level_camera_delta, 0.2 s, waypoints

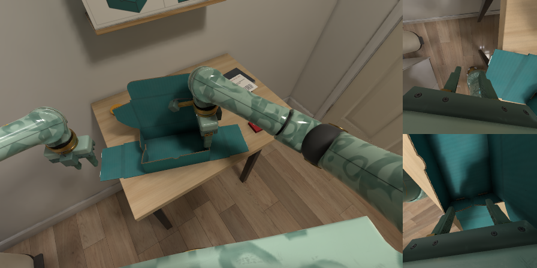R 10 519 361, -1 100 1, -22 -1 98, 70. L -370 573 280, -2 100 1, 97 2 22, 40. Base. Head -10 55. Camera 596, 0 82 57, 100 0 0

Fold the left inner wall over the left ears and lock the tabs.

R501513500503501501499 L502513501500500500500 B500500500 E500500
